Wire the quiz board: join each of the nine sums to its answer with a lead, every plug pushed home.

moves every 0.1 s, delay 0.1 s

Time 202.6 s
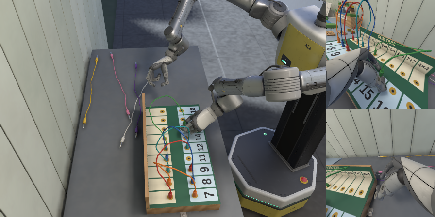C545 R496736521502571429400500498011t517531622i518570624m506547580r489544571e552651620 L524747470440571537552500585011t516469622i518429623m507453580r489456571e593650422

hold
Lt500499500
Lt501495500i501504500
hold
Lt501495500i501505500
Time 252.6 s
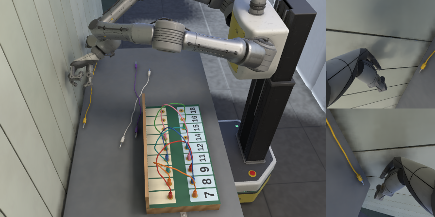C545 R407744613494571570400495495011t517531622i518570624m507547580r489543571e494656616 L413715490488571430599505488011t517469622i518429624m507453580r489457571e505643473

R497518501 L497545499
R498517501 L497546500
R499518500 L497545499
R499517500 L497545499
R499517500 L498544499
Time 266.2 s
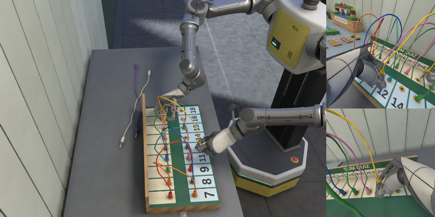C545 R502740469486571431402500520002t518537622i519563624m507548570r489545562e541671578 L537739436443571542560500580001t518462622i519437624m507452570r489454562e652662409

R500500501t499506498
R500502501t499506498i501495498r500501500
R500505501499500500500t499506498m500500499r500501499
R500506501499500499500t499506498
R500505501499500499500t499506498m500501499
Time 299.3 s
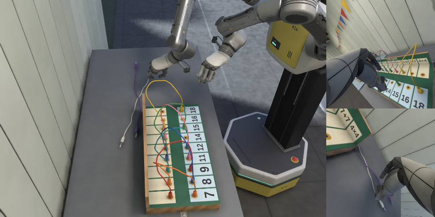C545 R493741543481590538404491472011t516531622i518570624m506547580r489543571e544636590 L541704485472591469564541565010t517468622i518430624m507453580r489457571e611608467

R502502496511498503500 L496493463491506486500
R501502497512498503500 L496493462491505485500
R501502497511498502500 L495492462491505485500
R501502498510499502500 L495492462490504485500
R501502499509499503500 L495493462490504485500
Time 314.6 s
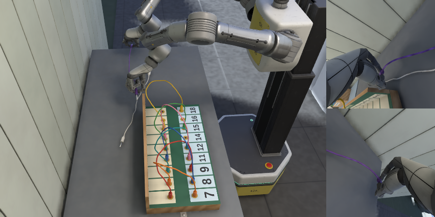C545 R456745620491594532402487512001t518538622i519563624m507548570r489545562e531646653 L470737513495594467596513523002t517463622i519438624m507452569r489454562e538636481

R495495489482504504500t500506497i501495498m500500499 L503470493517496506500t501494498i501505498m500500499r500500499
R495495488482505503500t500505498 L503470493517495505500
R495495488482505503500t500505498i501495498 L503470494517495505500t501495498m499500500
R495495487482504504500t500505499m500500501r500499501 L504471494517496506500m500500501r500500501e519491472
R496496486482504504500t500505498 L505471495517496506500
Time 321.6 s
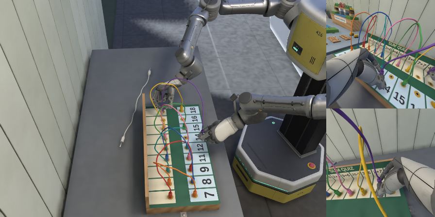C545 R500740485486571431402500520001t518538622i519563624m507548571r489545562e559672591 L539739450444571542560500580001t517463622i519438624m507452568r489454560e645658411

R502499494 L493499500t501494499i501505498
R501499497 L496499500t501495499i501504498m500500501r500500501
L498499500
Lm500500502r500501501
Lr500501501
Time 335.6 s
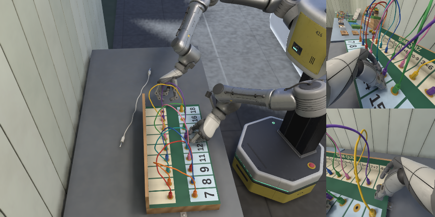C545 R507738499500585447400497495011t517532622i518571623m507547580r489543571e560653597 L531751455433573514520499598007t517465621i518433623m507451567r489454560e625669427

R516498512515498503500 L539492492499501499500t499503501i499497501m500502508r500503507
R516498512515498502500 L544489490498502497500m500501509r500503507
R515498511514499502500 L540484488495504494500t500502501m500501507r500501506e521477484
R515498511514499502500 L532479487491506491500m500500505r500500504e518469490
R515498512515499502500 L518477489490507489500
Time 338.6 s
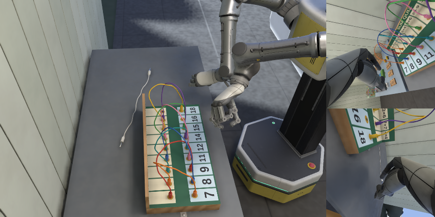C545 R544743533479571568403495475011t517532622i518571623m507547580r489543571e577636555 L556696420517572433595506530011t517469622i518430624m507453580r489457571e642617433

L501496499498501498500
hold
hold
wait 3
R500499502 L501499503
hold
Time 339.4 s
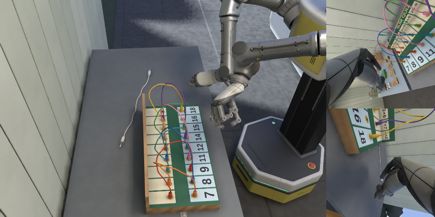C545 R543743533479571568403495475011t517532622i518571623m507547580r489543571e577636555 L556695420518571431595505529011t517469622i518430624m507453580r489457571e642617433

R500499502 L500498502
hold
hold
hold
B504499497
B512498492
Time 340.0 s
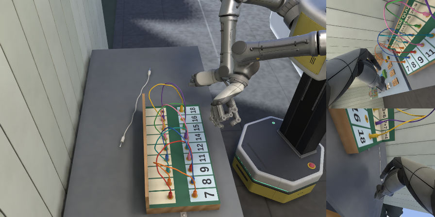C545 R543743534479571568403495475011t517532622i518570623m507547580r489543571e576636556 L555695420518571431595505529011t517469622i518430624m507453580r489457571e641617434

B520497486
B527495480
B534494475
B540493471
B544492468
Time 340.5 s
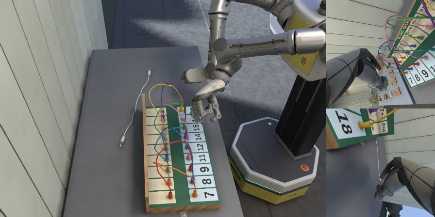C545 R528743542484571569402495482011t517532622i518570623m507547580r489543571e561636563 L532695428513571430597505522011t517469622i518430624m507453580r489457571e616617436

B546491466
B548490465
B548490464
B547491465
B545492467
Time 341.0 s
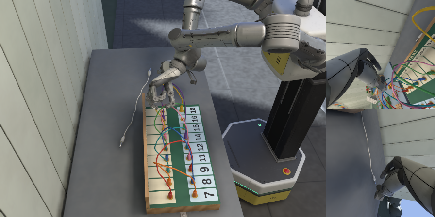C545 R502743561493571570400495495011t517532622i518570623m507547580r489543571e537636577 L491695447504571429599505510011t517469622i518430624m507453580r489457571e575617444

B541492471
B534493475
B528495479
B521496484
B514497490
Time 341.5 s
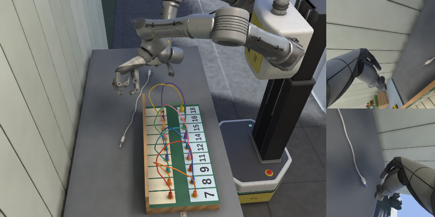C545 R484743577500571571400495505011t517532622i518570623m507547580r489543571e522636588 L462695464497570429600505500011t517469622i518430624m507453580r489457571e548617452

hold
hold
hold
hold
hold
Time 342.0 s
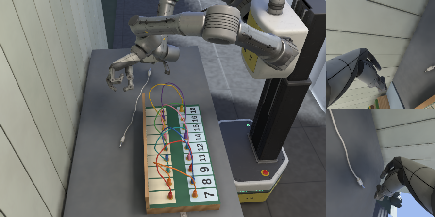C545 R483743578501571571400495506011t517532622i518570623m507547580r489543571e521636589 L460695466496571429600505499011t517469622i518430624m507453580r489457571e546617453

hold
L501499501
hold
hold
hold
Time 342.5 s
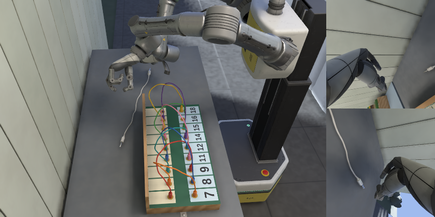C545 R483743579501571571400495506011t517532622i518570623m507547580r489543571e521636589 L459695467496571429600505499011t517469622i518430624m507453580r489457571e546617453

R501506503
R501514505500501500500
R501521506
R501526507500501500500
R501529506e491529501
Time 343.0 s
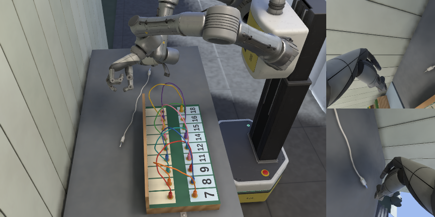C545 R483750580502570571400495507011t517532622i518570623m507547580r489543571e519643588 L459695467496571429600505499011t517469622i518430624m507453580r489457571e546617453

R501529504e490532507
R501524503e492528507
R501518502
R502511501
R501505500
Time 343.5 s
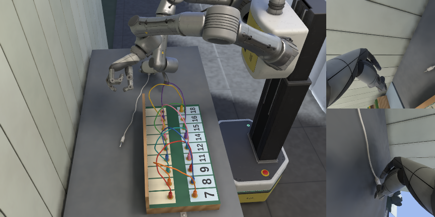C545 R483763582503570571400496508011t517532622i518570623m507547580r489543571e516655590 L459695467496571429600505499011t517469622i518430624m507453580r489457571e546617453

R501502501
R501501501499501500500
Rt500499501
hold
Rt500500501i500499500
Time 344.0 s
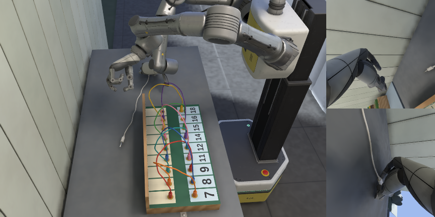C545 R483764582503571571400496509011t517532621i518570623m507547580r489543571e515655590 L459695467496571429600505499011t517469622i518430624m507453580r489457571e546617453

R501500501t500504501i500496501
hold
Rt501504500i501495500
Rt501505500i501494499
Rt501505500i501494500
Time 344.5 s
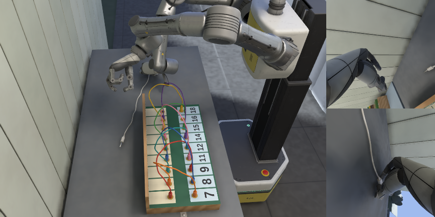C545 R483764582503571570400496509005t517535622i519566624m507547580r489543571e516655590 L459695466496571429600505499011t517469622i518430624m507453580r489457571e546617453

Rt501505500
Rt501505500i501494500
Rt500502499i500497498
Rt500504498i501494497m500500497r500500497
Rt500504498
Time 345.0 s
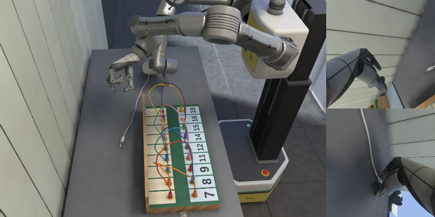C545 R483764582503571571400495509002t517537622i519563624m507547579r489543571e516655590 L459695466496571429600505499011t517469622i518430624m507453580r489457571e546617453

Rt500506499i501494498m500500496r500500497
Rt500506499m500500497r500500497
hold
Rt500505498m500500497r500500497
hold
Rt500505498m500500497r500501497
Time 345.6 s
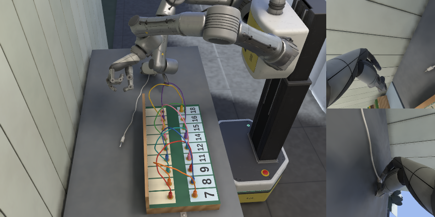C545 R483764582503571571400495509001t518537622i519563624m507547573r489544565e516655590 L459695467496571429600505499011t517469622i518430624m507453580r489457571e546617453

hold
Rt500505499m500501497r500501498
R501500501t500507498i501493497r500501499 L501500502
R501495502t501510497i502490495r500501499 L501503504
R499490504500499500500t501510497i502489495m500501499r500501498 L501507507
R493487510t500507498i501493497m500501498 L501512512
R486487518500498500500t500505498i501495498m500500499 L500518517
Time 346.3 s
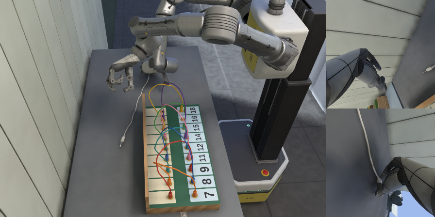C545 R482762583502571571400495508001t518538622i519562624m507548569r489546561e516652592 L459698468496571429600505499011t517469622i518430624m507453580r489457571e544618455

R479489526500497500500t500505498r500500501e497495529 L500524521
R475492532500497500500t500505498m500499502e496501538 L500528524
R473494535500497500500t500506498e498500535 L499531526
R472494535500496501500t500506498e499503535 L500531526
R472494534500496501500t500507498i501494497m500501500e500505539 L500531525
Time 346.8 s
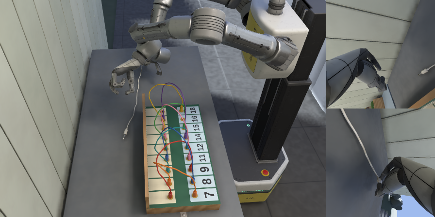C545 R469757598499571571400496503002t517537622i519562624m507548570r489546562e515650610 L458713480496570429600505499011t517469622i518430624m507453580r489457571e534626466

R472494535500496500500t500508498i501493497m500501499r500500499 L500531525
R474495533500496500500t500509497i501492496m500501498r500501499 L500528524
R477496528500496501500t501510497i502491496 L501525521
R482496521500497501500t501511496i502490495e502507521 L501520516
R487496517500498501500t501511496r500500499e502510523 L501516512
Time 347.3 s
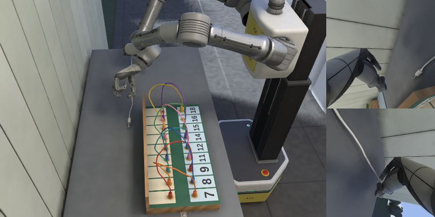C545 R454755616494570571400496496002t518538622i519562624m507549568r489547561e517651625 L458729493496570429600505499011t517469622i518430624m507453580r489457571e527637477

R490497513t500507497i501493497e502508517 L500511509
R493497509500499500500t500505498i500496498e501504507 L501508506
R496498505500499500500t500505498m500499501r500500501 L501505503
R498498502500499501500t500505498r500499502 L501502501
R500498501t500505498i501495498m500499502 L501501501
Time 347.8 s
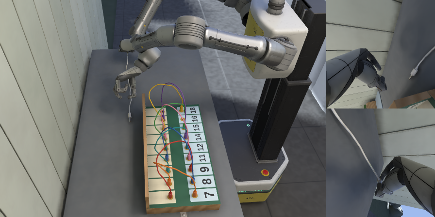C545 R450754621492571570400496494002t518537622i519563624m507548568r489547561e518652630 L458734497496570429600505499011t517469622i518430624m507453580r489457571e525640480

hold
R501499500
hold
hold
hold
hold
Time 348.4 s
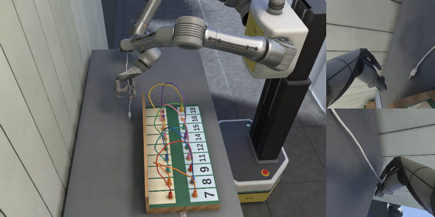C545 R449754622492571570400495493002t518537622i519563624m507548570r489546562e518652630 L458734497496570429600505499011t517469622i518430624m507453580r489457571e525640480

R501499499 L501499499
R501498498 L501499498
hold
hold
hold
L502506501
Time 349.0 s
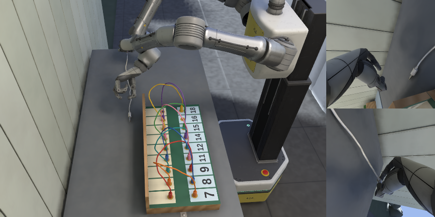C545 R449754621492571570400495493002t518537622i519563624m507548570r489546562e518652630 L458734497496570429600505499011t517469622i518430624m507453580r489457571e525640480

L503513501500499500500
L504521501500497500500
L504527502500496501500
L505534504500496501500
L506538504500495500500
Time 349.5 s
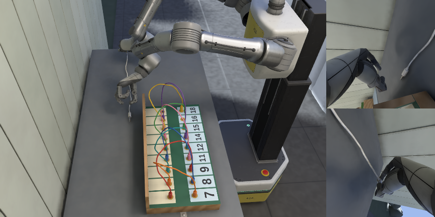C545 R449754621492571570400495493002t518537622i519563624m507548570r489546562e518652630 L459747498499570429600505504011t517469622i518430624m507453580r489457571e522650484

L505536503
L503530501501498500500
L503523500
L502517499
L502511500
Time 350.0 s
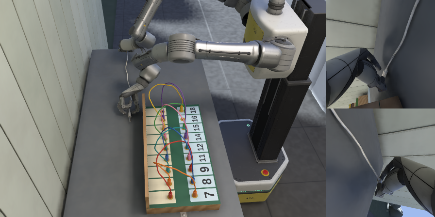C545 R449754621492571570400495493002t518537622i519563624m507548570r489546562e518652630 L461763499503571429600505508011t517469622i518430624m507453580r489457571e520663488

L501505500
hold
L501501499
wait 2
Lt500497500i500504500
L501500499t501496500i501505500
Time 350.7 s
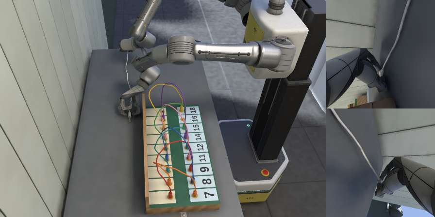C545 R449754621492571570400495493002t518537622i519563624m507548570r489546562e518652630 L461764499502571429600505508011t516469622i518430624m507453580r489457571e520664489

Li501505500
Lt501495500i501505500
Lt501496500i501506500
Lt501496500
Lt501496500i501506499
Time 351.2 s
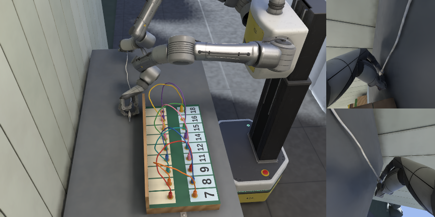C545 R449754621492571570400495493002t518537622i519563624m507548570r489546562e518652630 L461764499502571429600505508003t517464622i519436625m507453580r489457571e520664489

Lt500499500i500503499
Lt500497499i501506497m500500498r500499498
Lt500496498m500500496r500500497
Lt500495498i501507497r500500497
Lt500495499m500500497r500500497
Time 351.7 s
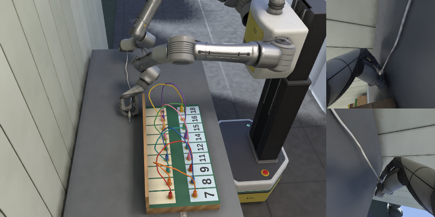C545 R449754621492571570400495493002t518537622i519563624m507548570r489546562e518652630 L461764499502571429600505508001t517463622i519437624m507453577r489457569e520664489

Lt500495499m500500497r500500497
Lt500495499i501506498m500500497r500500497
Lt500495499m500500497r500499497
Lt500495499m500500497r500499497
hold
Lt500495499m500499498r500499498
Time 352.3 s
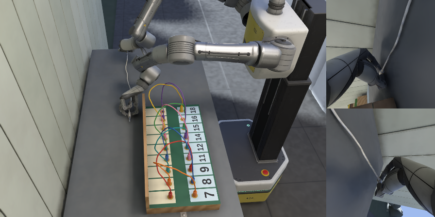C545 R449754621492571570400495493002t518537622i519563624m507548570r489546562e518652630 L461764499502571429600505508001t518462622i519437624m507453571r489455563e520664489

hold
R501496499499500500500 L502497500t500493497i501509496r500499499
R501490497 L502491501t501491497i502511495m500500499r500499499
R501485494496501501500 L501481501503499502500t501492497i502509496m500500498
R500484491492502502500 L501473500507498503500t500495498i501506497r500499499
R499486488488503502500 L502468500511497504500t500496498i501504498
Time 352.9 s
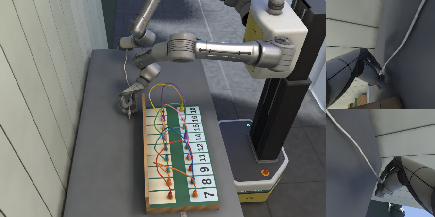C545 R449749619492575566400493495002t518537622i519563624m507548570r489546562e519648632 L461757500502574433599507510001t517463622i519438624m507452568r489454561e521658486

R497489484485504502500 L502466500514496505500t500495498i501505498m500500501
R496492483484505503500 L501467500516496505500t500493498i501506497
R497494482483505504500 L501467500517496505500t500494499i500505498r500501501
R497493483482505504500 L502467498517495506500t500495499i500504498
R497493486482505503500t500505499 L503467495517495506500t500494498i501505498
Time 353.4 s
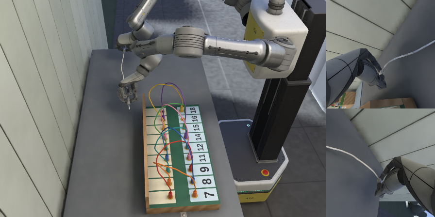C545 R446746609491591541401487507002t518537622i519563624m507548570r489546562e521647638 L461740501497591458597512520002t517463622i519438624m507452569r489454562e526643470

R496494490482504503500t500506498 L503467493517496506500t500495498
R496495490482504504500t500506498 L503468493517496506500t500494498
R497495489482505504500t500506498 L503468494517495506500t500495498i501505498
R497495488482505503500t500505498 L502468495517495506500t500495498
R496495488482505503500t500505498 L502468495517496505500t500495498m500500501
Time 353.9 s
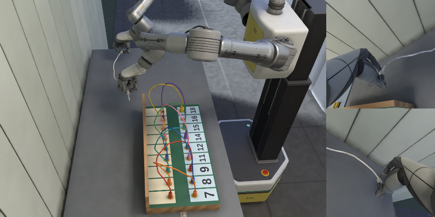C545 R444744601488599509403486521002t518537622i519563624m507548570r489546562e524649646 L462723499489599488593514533002t517463622i519438624m507452569r489454562e537634451

R496495486482504504500t500505498 L503469495517496505500t500495499r500500501
R497496486482504504500t500506498i501494498 L503469496518496506500
R497496485482505504500t500506498i501495498 L503469497518496506500t500495499
R497496485483505504500t500506498 L503469498517496506500t500495498
R498495485483505504500t500505499 L502470498517495506500t500495498r500500499
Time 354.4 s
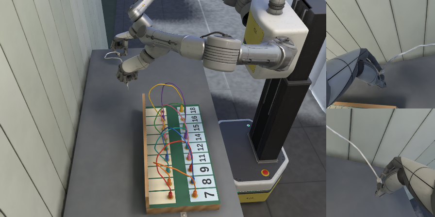C545 R441741592480596478407488534002t518537622i519563624m507548570r489546562e526654652 L462706499478596519589511544002t517463622i519438624m507452570r489454563e548632435

R498495485482504504500t500505499 L502471499517495506500t500495498e516498483
R498495484482504504500t500505498 L503472499517496506500t500495498
R498495484482505503500t500506498 L504474500517496506500t500495498
R498495483482505503500t500505498 L507478499517496506500t500495498r500500501
R499495484484504503500t500505498 L509483498515496506500
